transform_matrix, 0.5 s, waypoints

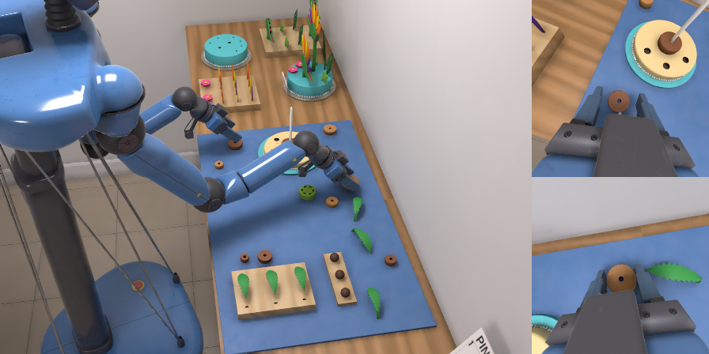R 740 -203 867, 65 -16 -74, -24 -97 -1, 52. L 488 134 890, 67 -5 -74, -7 -100 0, 62. Base. Camera -83 -1389 2193, 30 67 -68, 91 -41 0
right matrix: 0.718 -0.238 0.654 0.740 -0.180 -0.971 -0.156 -0.203 0.672 -0.006 -0.741 0.867; gripper: 0.052
left matrix: 0.743 -0.071 0.666 0.488 -0.051 -0.997 -0.050 0.134 0.668 0.004 -0.745 0.890; gripper: 0.062
base: 0.000 0.000 0.000

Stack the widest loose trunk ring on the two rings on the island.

right matrix: 0.755 0.170 0.633 0.694 0.125 -0.985 0.115 -0.100 0.644 -0.007 -0.765 1.007; gripper: 0.049
left matrix: 0.743 -0.071 0.666 0.488 -0.051 -0.997 -0.050 0.135 0.668 0.004 -0.744 0.891
